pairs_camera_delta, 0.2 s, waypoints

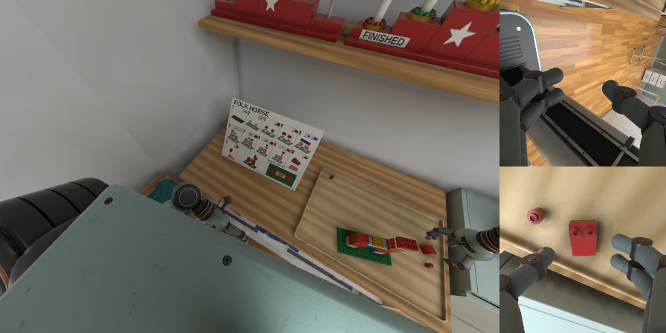R 692 300 608, 0 54 84, -3 -84 54, 57, tips 0 -38 146, 12 37 146, -12 37 147. L -31 240 555, 63 68 37, 62 -14 -77, 39, tips 0 29 146, 12 -28 147, -12 -28 147. Base. Camera 728, 0 -54 -84

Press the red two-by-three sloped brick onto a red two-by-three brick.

R: position x=-1 y=+10 z=+17 rotation rx=-0.1 ry=+0.1 rz=+0.5 grip=-23 thumb thumb_x=+0 thumb_y=+12 thumb_z=+0 index index_x=+0 index_y=-12 index_z=+1 middle middle_x=+0 middle_y=-12 middle_z=+0 | L: position x=+0 y=+0 z=+0 rotation rx=+0.0 ry=+0.0 rz=+0.0 grip=-1 thumb thumb_x=+0 thumb_y=+0 thumb_z=+0 index index_x=+0 index_y=+0 index_z=-1 middle middle_x=+0 middle_y=+0 middle_z=-1 | base forward=+0 left=+0 turn_left=+0.0
